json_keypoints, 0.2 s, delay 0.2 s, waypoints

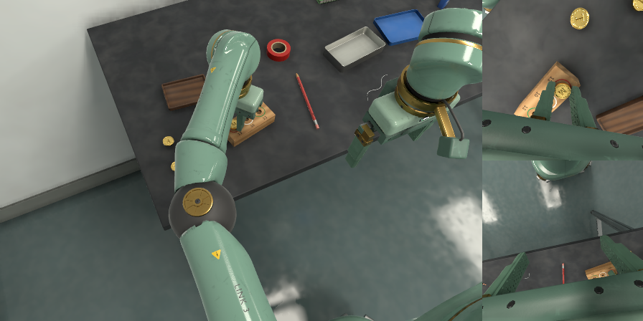R 406 -72 234, 0 0 -100, 0 100 0, 110. L 657 75 49, 0 -1 -100, 77 64 -1, 24. Camera 237 273 737, 42 -22 -88, -42 -91 3
{"right": {"points": [406.0, -72.3, 354.3, 405.8, -137.3, 234.3, 405.8, -7.3, 234.3]}, "left": {"points": [657.0, 76.2, 168.6, 673.3, 89.3, 48.5, 639.8, 61.3, 48.8]}}

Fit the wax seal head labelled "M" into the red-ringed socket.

{"right": {"points": [405.8, -72.1, 354.3, 405.7, -137.2, 234.4, 405.7, -7.2, 234.3]}, "left": {"points": [656.7, 75.8, 163.9, 670.3, 86.3, 43.8, 642.9, 63.4, 44.0]}}
